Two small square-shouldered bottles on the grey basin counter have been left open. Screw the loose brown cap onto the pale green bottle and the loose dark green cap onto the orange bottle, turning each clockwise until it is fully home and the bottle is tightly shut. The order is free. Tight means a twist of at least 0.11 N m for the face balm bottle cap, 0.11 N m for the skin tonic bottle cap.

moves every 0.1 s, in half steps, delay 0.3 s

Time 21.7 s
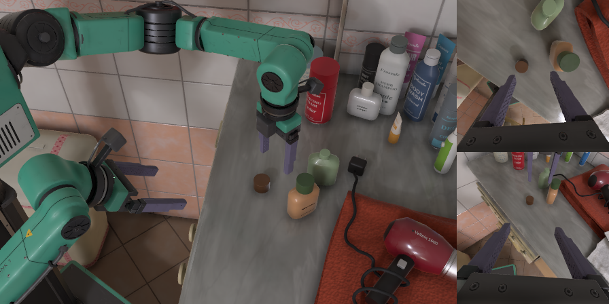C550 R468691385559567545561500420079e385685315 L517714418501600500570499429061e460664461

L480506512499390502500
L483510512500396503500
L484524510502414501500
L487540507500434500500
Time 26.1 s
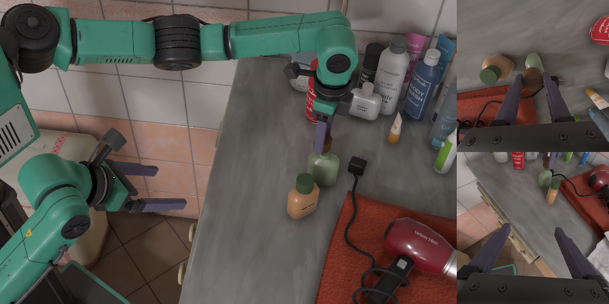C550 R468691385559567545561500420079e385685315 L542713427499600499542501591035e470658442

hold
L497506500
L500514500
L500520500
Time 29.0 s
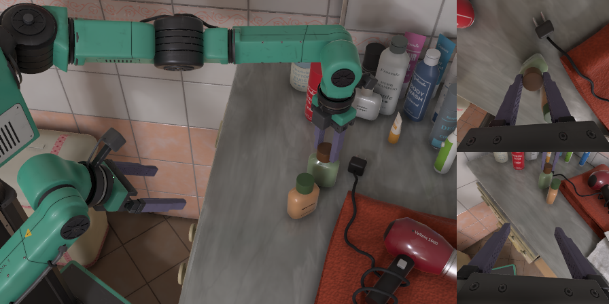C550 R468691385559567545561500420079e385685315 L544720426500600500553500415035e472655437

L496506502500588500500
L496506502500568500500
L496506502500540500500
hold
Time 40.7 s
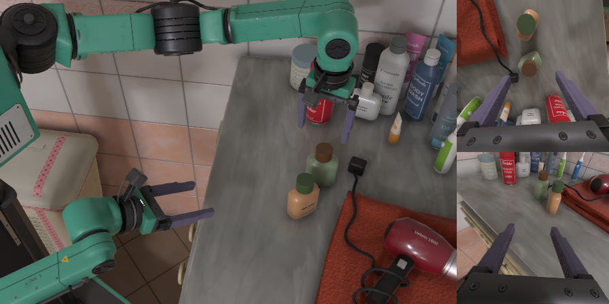C550 R480718398577542547552500415064e374699329 L540703427500600500411500546080e471653445

hold
hold
hold
hold
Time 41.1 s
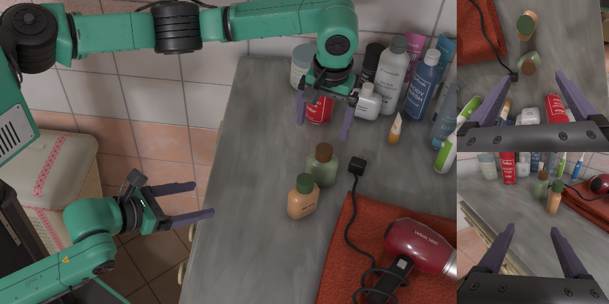C550 R481718397577542547552500415064e374698329 L540702427500600500411500546080e471652445

hold
hold
hold
hold
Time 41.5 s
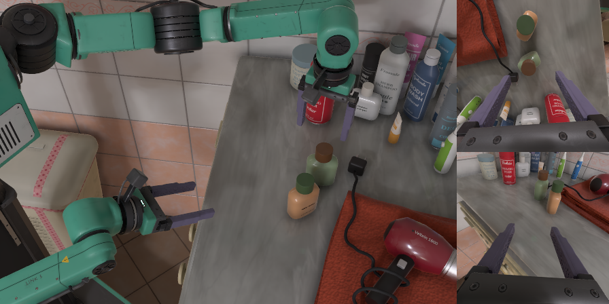C550 R481718397577542547552500415064e374698329 L540702427500600500411500546080e471652445

hold
hold
hold
hold
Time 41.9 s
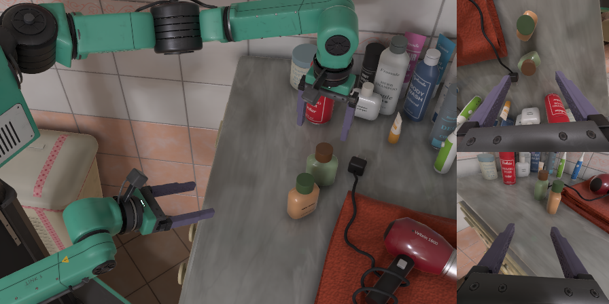C550 R481718397577542547552500415064e374698329 L540702427500600500411500546080e471652445

done
